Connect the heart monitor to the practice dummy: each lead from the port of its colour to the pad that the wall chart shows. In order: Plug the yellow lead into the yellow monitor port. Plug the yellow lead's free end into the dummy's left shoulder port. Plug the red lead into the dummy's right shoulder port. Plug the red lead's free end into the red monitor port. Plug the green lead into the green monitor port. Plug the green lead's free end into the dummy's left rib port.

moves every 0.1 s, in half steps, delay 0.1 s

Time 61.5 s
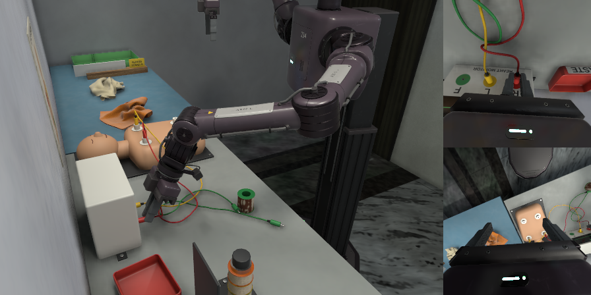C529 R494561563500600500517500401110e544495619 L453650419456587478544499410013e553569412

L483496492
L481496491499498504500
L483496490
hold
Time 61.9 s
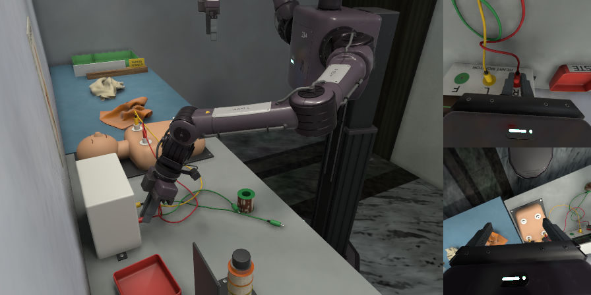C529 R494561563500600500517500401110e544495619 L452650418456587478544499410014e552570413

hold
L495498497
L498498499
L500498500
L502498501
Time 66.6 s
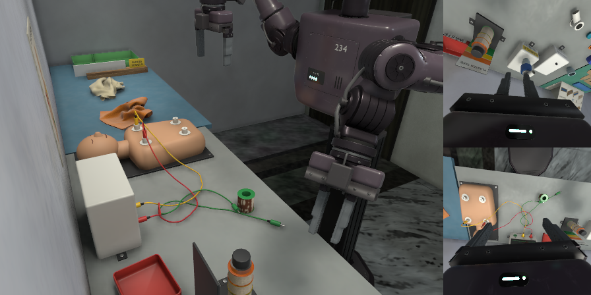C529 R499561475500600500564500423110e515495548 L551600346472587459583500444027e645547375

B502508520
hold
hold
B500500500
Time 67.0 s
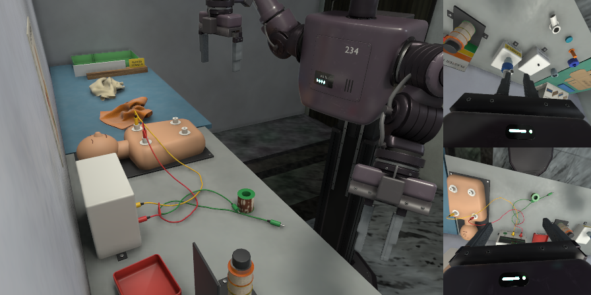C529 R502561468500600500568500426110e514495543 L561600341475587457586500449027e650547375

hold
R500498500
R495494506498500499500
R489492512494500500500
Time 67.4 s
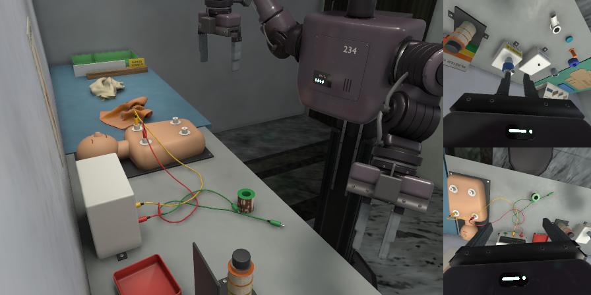C529 R501561468500600500568500426110e514495544 L561600341475587457586500449027e650547375

R485490519491500498500
R479488523489498499500
R476488524489498497500e502510535
R476488526487498498500e503512539
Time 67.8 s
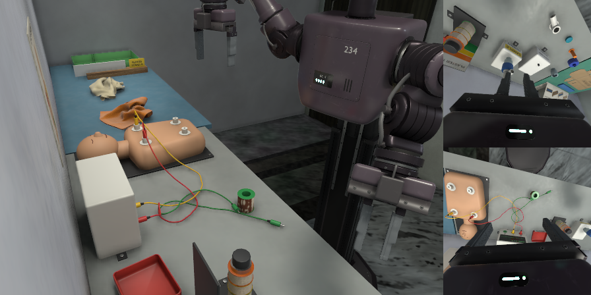C529 R497559471501600493568494427110e514498551 L561600342475587457586500449027e650547375

R475488528484496496500e499520546
R473488531482496497500e496528551
R472490533480494495500e495534554
R475494534478492496500e495540556
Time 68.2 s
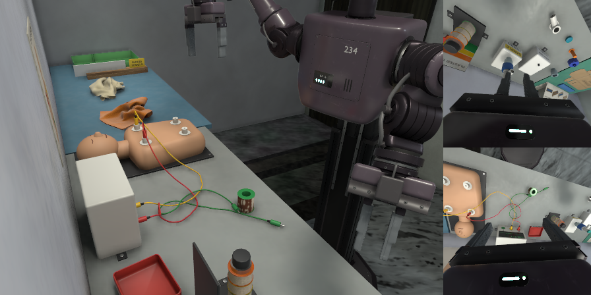C529 R491556477505598480570483431110e513504563 L561600341475587457586500449027e650547375

R476496532476490495500e493548556
R479500529474488495500e493554554
R482504524472486496500e490562551
R487508518470484496500e489570547
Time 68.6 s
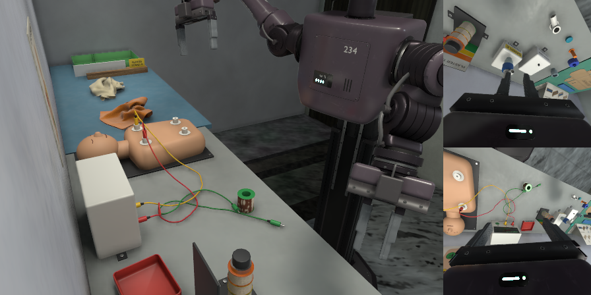C529 R486556484511592462574467442110e512517576 L560600342475587457586500449027e650547375

R493512510468482497500e487576541
R499514502466478497500e482582530
R506514492464474498500e479586521
R513516480462470499500e476590509
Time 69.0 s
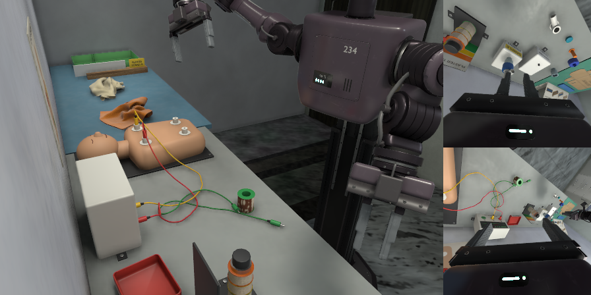C529 R484559485521579442581453465110e508536584 L560600342475587457586500449027e650547375

R522514467461468501500e474590497
R529510456461466503500
R536506446459462508500e467586472
R540510438460460512500e465578460
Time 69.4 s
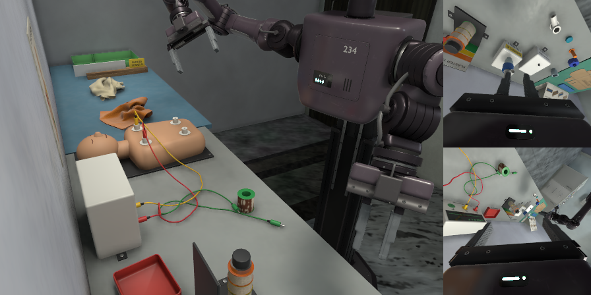C529 R488562476537560429586449502110e501557581 L560600342475587457586500449027e650547375

R537516439468466511500e468560455
R532524447481474508500e470538455
R532528451488478508500e473526456
R536528452490478509500e473514456
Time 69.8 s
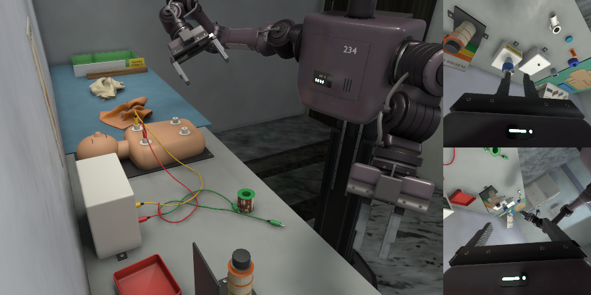C529 R495565464550548428585458531110e496565574 L560600342475587457586500449027e650547375

R540528451492476509500e471508450
R544528450493474512500e471504444
R546530451494474514500e471498442
R548530457496476514500e474490447
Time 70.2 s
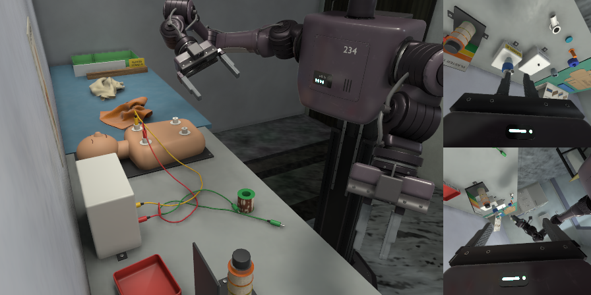C529 R504572452560548436580468551110e489567560 L560600342475587457586500449027e650547375

R547530461496476516500e476486447
R544530466497476520500e478480446
R542534471500476521500e481472447
R536534475502478520500e483468449
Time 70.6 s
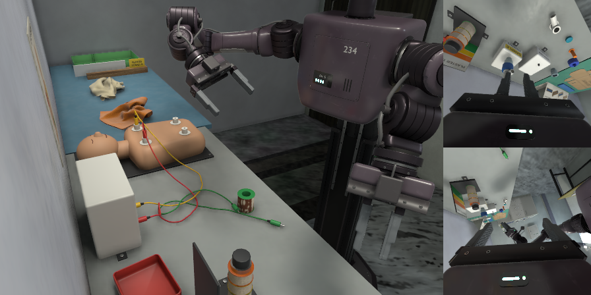C529 R514580443564555447572480567110e484562550 L560600342475587457586500449027e650547375

R532534480502478520500e488466451
R527536486502480520500e492468457
R520536490502482520500e493466462
R515534494504482520500e495460462
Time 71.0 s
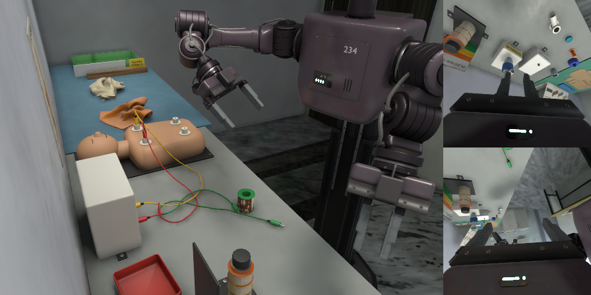C529 R520588438563566459562489577110e482555541 L560600341475587457586500449027e650547375

R510532497504484522500e500458463
R504530499504486520500e499464469
R499528502503488518500e504464472
R493524504503490518500e503468476
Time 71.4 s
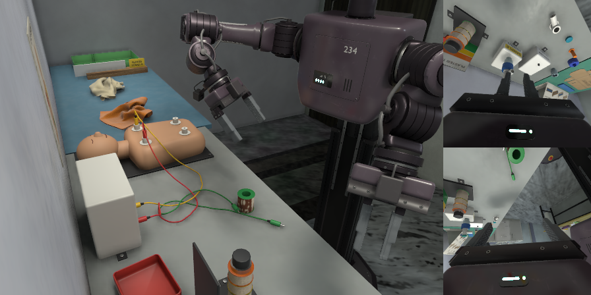C529 R522595437557576469554495584110e482546535 L561600341475587457586500449027e650547375

R492520507505490517500e503474474
R492518507504492515500e503476480
R491516505503494512500e504476484
R493512506503494510500e504478486
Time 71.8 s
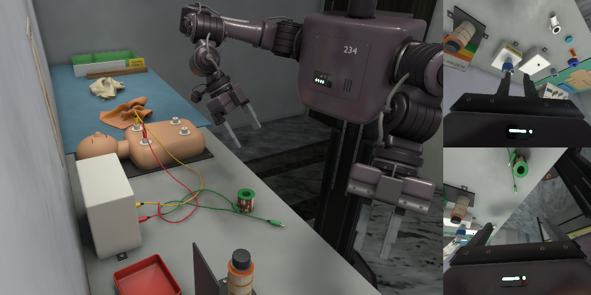C529 R520600437549583475548499588110e483540531 L561600341475587457586500449027e650547375

R493510506502496508500e503484489
R493506506500496506500e504490491
R497504505499498504500e502494493
R499502504501500502500
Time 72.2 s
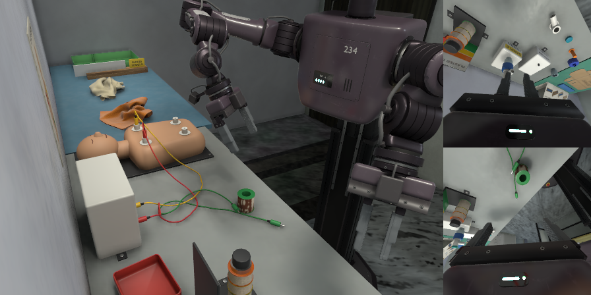C529 R518602438545586477545500589110e483538530 L561600341475587457586500449027e650547375

R501498502
hold
hold
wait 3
R502498506
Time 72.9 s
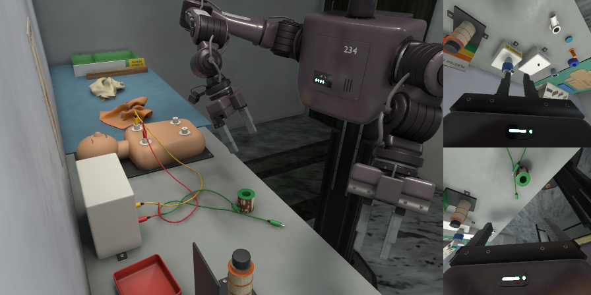C529 R518602438545587477545500589110e483538530 L561600341475587457586500449027e650547375

hold
hold
R502502501500500500460
R508516500500500500460
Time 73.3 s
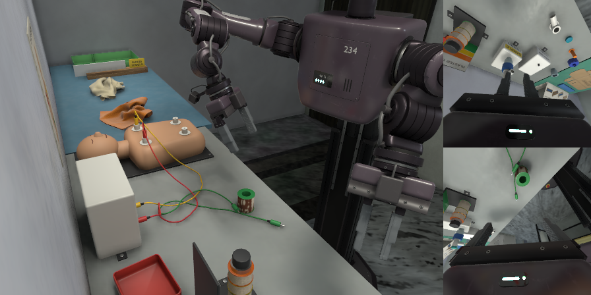C529 R518602438545587477545500589110e483538530 L561600342475587457586500449027e650547375

R513534496500500500460
R521554492
R526572488500500500460
R532584487498500501460
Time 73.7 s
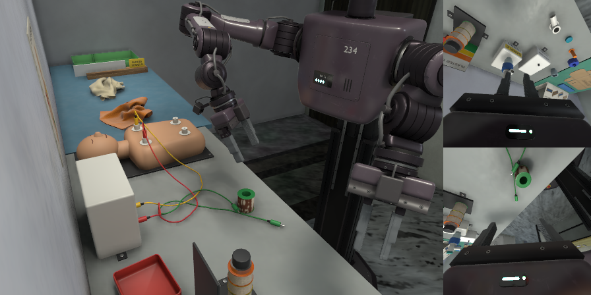C529 R522614436545587478545499589078e482543526 L561600341475587457586500449027e650547375

R533588486498500501460e497536468
R534590488500500500464e501536460
R533588486e502542458
R532584487e503540460
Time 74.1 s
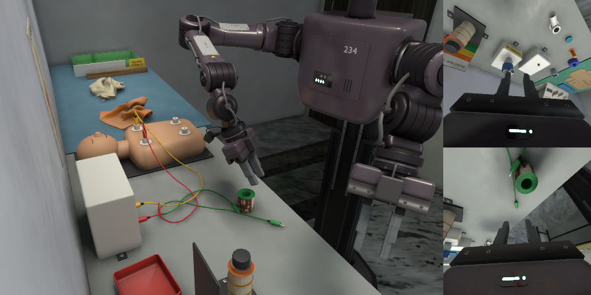C529 R530634433545587478545499589028e482552519 L561600341475587457586500449027e650547375

R528576488
R526562490
R523552493
R517538495
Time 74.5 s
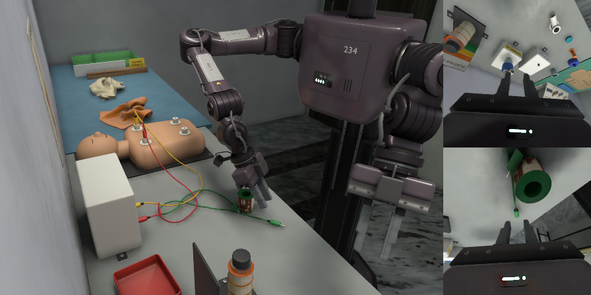C529 R535647430545587478545499589027e483558513 L561600341475587457586500449027e650547375

R513526496
R506512498
hold
hold
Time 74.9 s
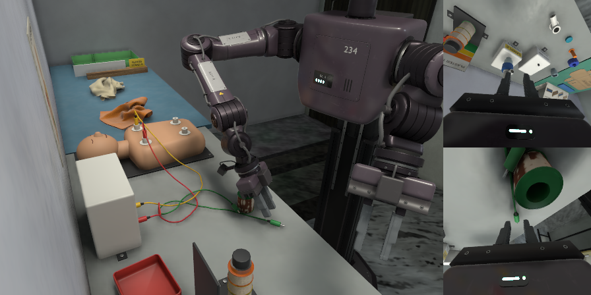C529 R537652429545587478545500589027e484562510 L561600341475587457586500449027e650547375

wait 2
R506510500
R510522497498500501500
R512526497
R512524497
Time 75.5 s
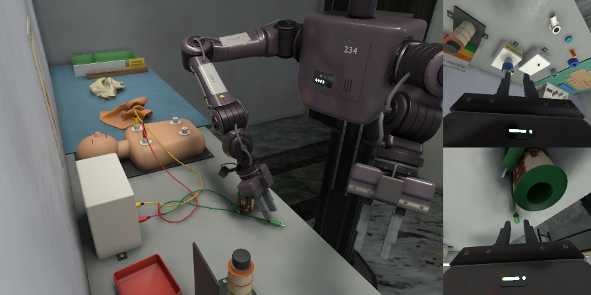C529 R539656428545587477545500589027e485564508 L561600341475587457586500449027e650547375

R512520497
R510516497
R506510500
hold
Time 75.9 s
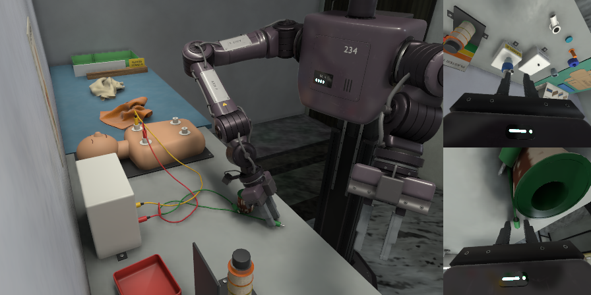C529 R541660427545587477545500589027e486567506 L561600341475587457586500449027e650547375

hold
R499498502500500500473
hold
hold
hold
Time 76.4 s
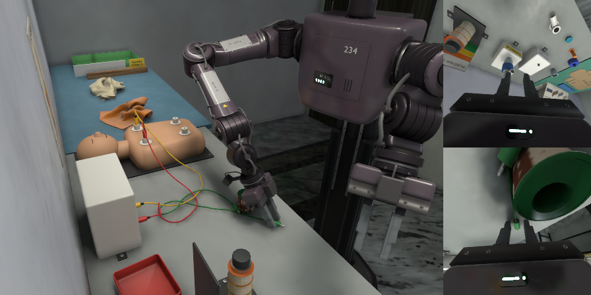C529 R541660427545587477545500589027e486567506 L561600341475587457586500449027e650547375

hold
hold
hold
hold
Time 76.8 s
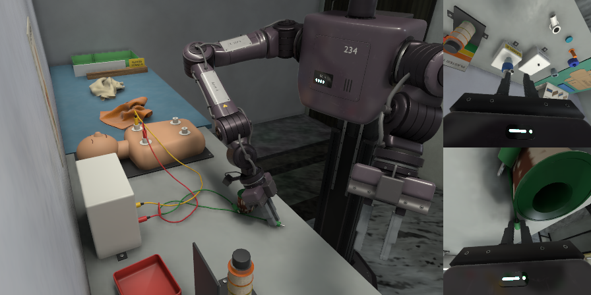C529 R541660427545587477545500589013e486567506 L561600341475587457586500449027e650547375

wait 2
R497484488
R492470471501504502500
R481464449505514503500
R470464432510526505500e519476444
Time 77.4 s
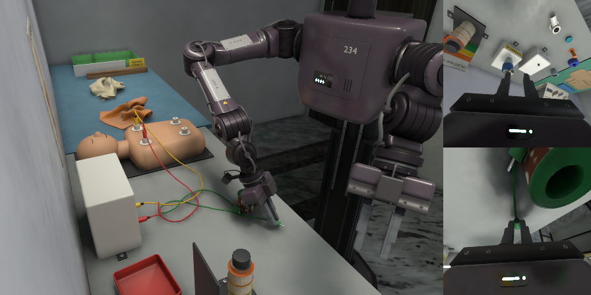C529 R538655420543587477549499587013e487565502 L561600341475587457586500449027e650547375

R449466425514534506500
R433468428515542508500
R424466445513546509500
R417464464513548509500
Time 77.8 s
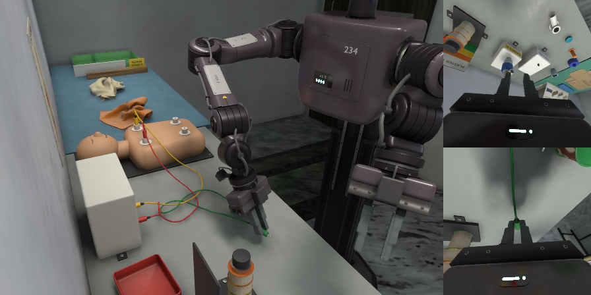C529 R525648405530592476573494568013e492560492 L561600341475587457586500449027e650547375

R416464483511550509500
R417466501511550509500
R420468519509550510500e489478514
R426472532507548508500e483480526
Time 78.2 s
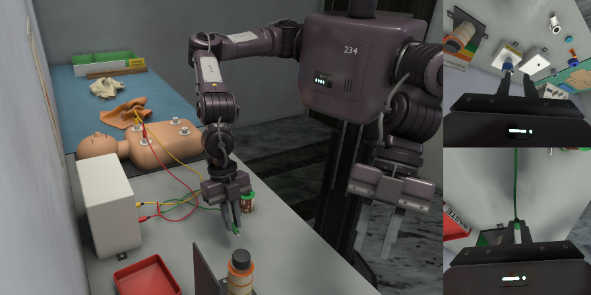C529 R506641404514596475594495535013e491555493 L561600341475587457586500449027e650547375

R432478545504548507500e480490539
R436482552502550508500e478494546
R440488557500550508500e479498550
R443490560500550508500e482498547
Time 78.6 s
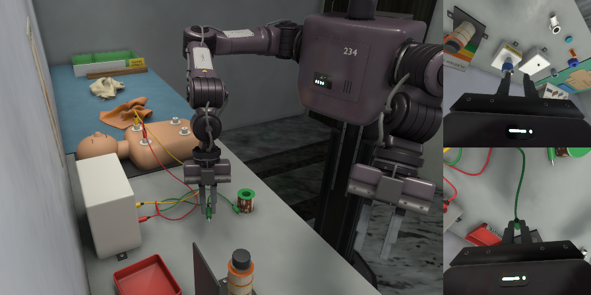C529 R492637414499597474600500497013e486553504 L560599341475587457586500449027e650547375

R446494564498550509500e483504551
R446496566496550507500e486502552
R447502569494550508500
R447504569492548509500
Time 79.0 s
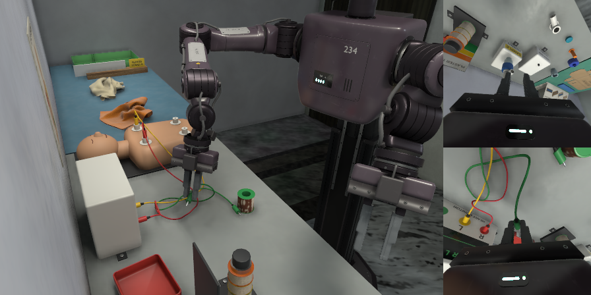C529 R480637428483595475591506460013e482554517 L561600341475587457586500449027e650548375

R445508570490548509500
R442516573488550508500
R437526570486548508500e498512559
R430534566486546508500
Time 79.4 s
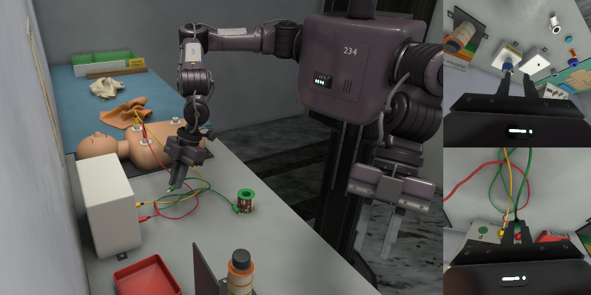C529 R467640443467591476570506428013e481557532 L561600342475587457586500449027e650547375

R426538553486542508500
R423538537488536508500
R429528514489526505500
R439516499493516504500
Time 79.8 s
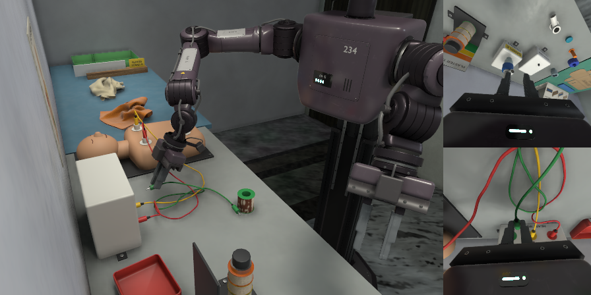C529 R450648451457587478547501412013e482561538 L560600342475587457586500449027e650547375

R455506490497508503500
R469502488498502501500
R484498494
hold
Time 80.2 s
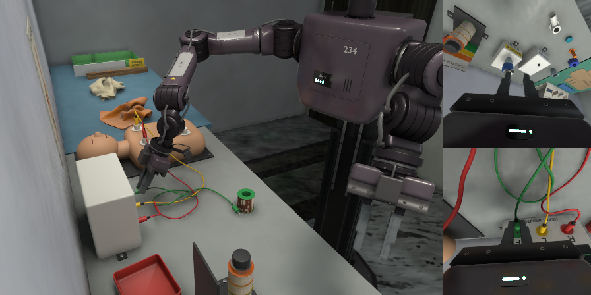C529 R442650449455587478544500410013e482562535 L560600341475587457586500449027e650547375

hold
hold
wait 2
R502498499
hold
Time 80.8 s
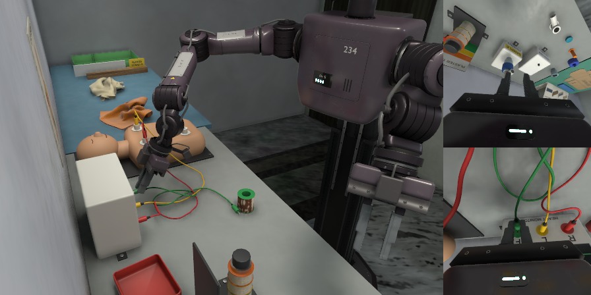C529 R442649449455587478544500410013e482562535 L560600342475587457586500449027e650547375

hold
hold
R498500501
R494500502
R492500500
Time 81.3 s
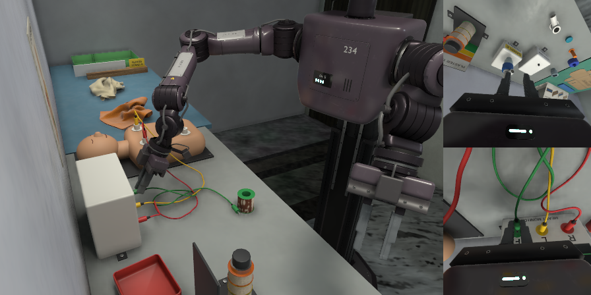C529 R442649449455587478544500410013e482562535 L560600342475587457586500449027e650547375

R491500498
R491500498
R491498498
R491498498e500498485
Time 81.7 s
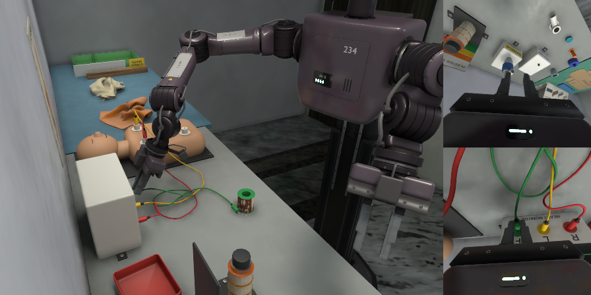C529 R439650448455587478545500410013e482563534 L560600342475587457586500449027e650547375

R491498496e499496484
R490498495
R490500495
R488498495
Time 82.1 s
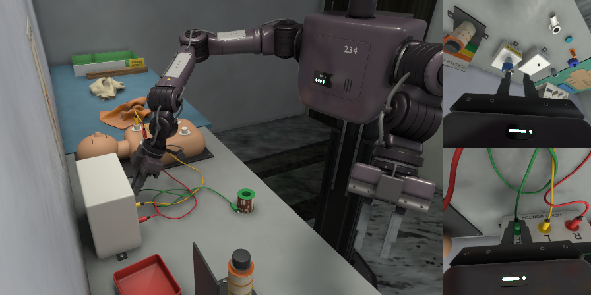C529 R438650447455587478544500410013e482562532 L561600342475587457586500449027e650547375

R490498495
R486498494
R483498492
R485498492
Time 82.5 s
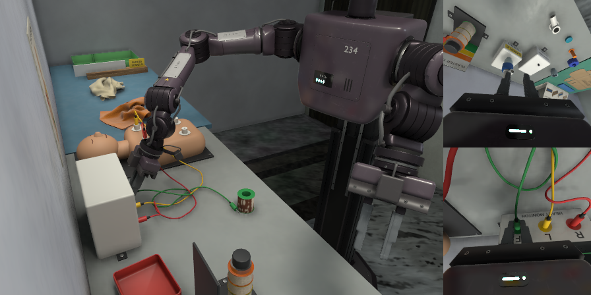C529 R436650447456587478545500411013e482562531 L561600342475587457586500449027e650547375

R483498492
R481498491
hold
hold
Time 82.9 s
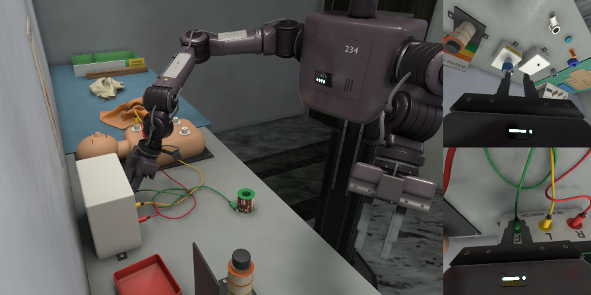C529 R436650446457588479545501411013e482562529 L561600342475587457586500449027e650547375

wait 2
R488498495
R493498498
R498498499
R500498500
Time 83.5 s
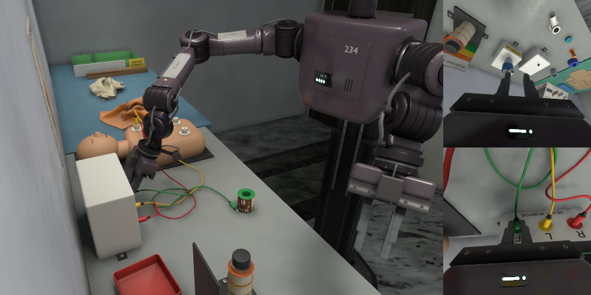C529 R436650446456587479545500410013e482562530 L561600341475587457586500449027e650547375

R502498499
hold
hold
R502498499498500501514
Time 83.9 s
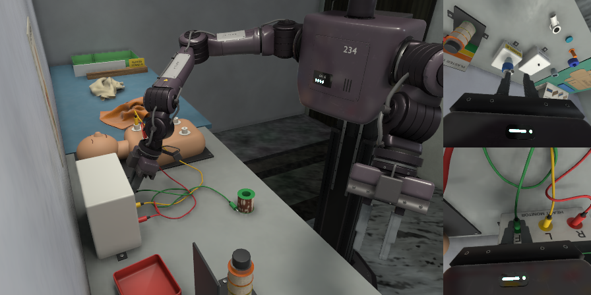C529 R436650446455587478544500410013e482562531 L560600342475587457586500449027e650547375

hold
hold
hold
hold
hold
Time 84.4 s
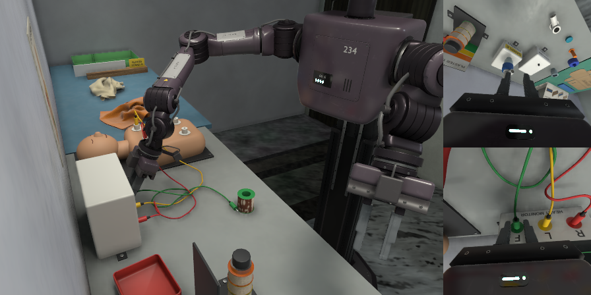C529 R436650446455587478544500410027e482562531 L560600341475587457586500449027e650547375

R508488506
R518470511
R539454518502494499500
R563450523505480496500e502476535
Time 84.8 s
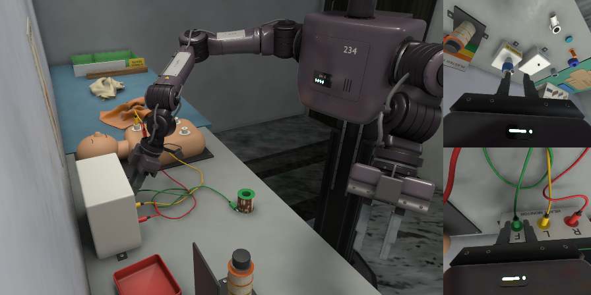C529 R438646448455587477545500411027e482560535 L560600341475587457586500449027e650547375

R576460524507468496500e501472539
R579478523508458493500
R578492519510452491500
R573500516510450491500
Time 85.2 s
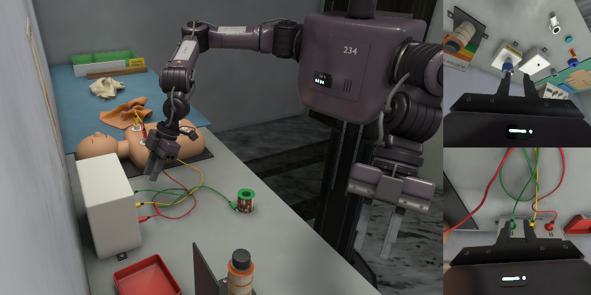C529 R455638452466590472567502426027e483556545 L561600342475587457586500449027e650547375

R571504515507450494493
R568504513503450495500
R567506516503448495500
R565504515501448496500
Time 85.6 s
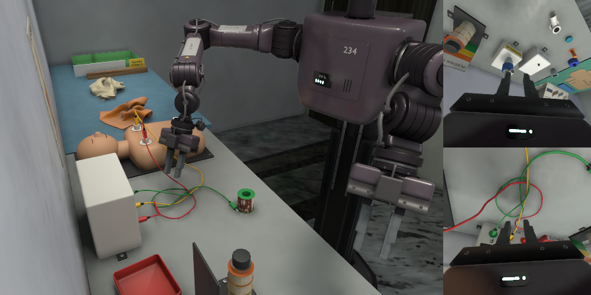C529 R470639455482592466590502456027e485556552 L560600342475587457586500449027e650547375

R566506512499450496500
R566506512497450497500e506498519
R568508512495450497500
R570508511491450498500
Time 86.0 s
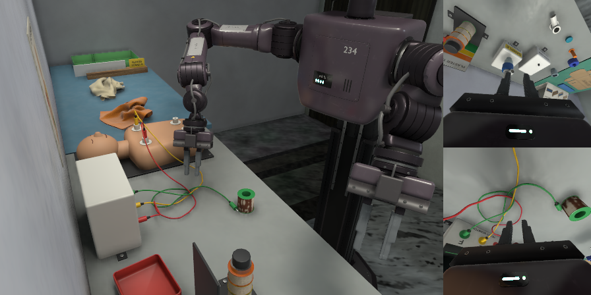C529 R484641457499592461600499494020e486557557 L560600342475587457586500449027e650547375

R570512511491452498500
R569516507489454499500
R564526498489458499500
R554536491489464499500
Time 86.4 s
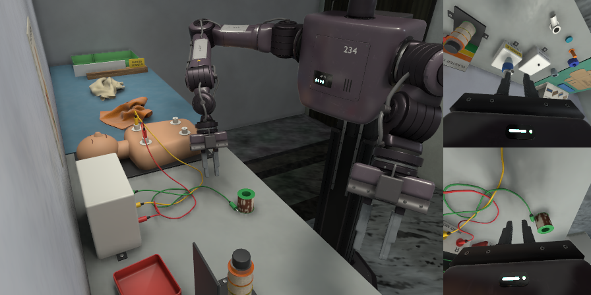C529 R500644459514589456595499530020e488559560 L560600342475587457586500449027e650547375

R537538485491474498500
R523534485496486499500
R512524490498494501500
R505510496
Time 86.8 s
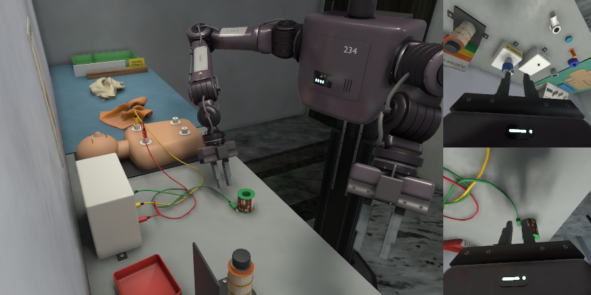C529 R507652455523587455589500546020e486562555 L560600341475587457586500449027e650547375

hold
hold
hold
hold
